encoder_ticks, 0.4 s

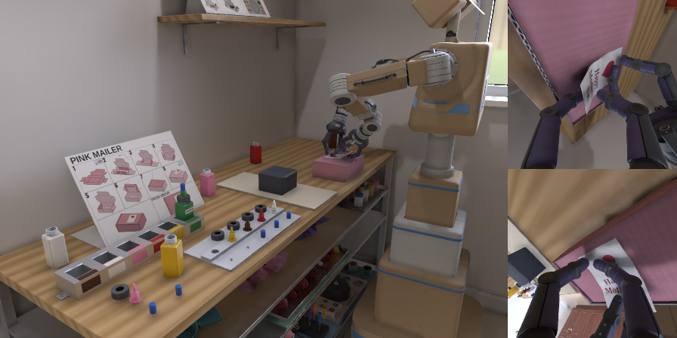R joints 83 3 -110 66 -44 7 -72, 452 10 90, 8 42 -90, -65 -67 -37, 5, tips 0 -13 146, 0 9 145. L joints 79 13 -121 113 -23 -57 -30, 375 5 101, 55 -43 -72, 78 -3 62, 12, tips 0 15 146, 0 -14 146. Torso joints 573. Base. Camera -154 1665 578, 50 -81 -31, -85 -52 -1
2995,2082,798,2803,1548,2128,1230,5,0,-13,146,0,9,145,2945,2195,674,3334,1787,1402,1703,12,0,15,146,0,-14,146,573,0,0,2048

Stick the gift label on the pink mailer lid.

2991,2081,795,2802,1548,2126,1229,22,0,-13,146,0,25,151,2937,2195,693,3369,1740,1366,1737,19,0,16,146,0,-20,146,573,0,0,2048
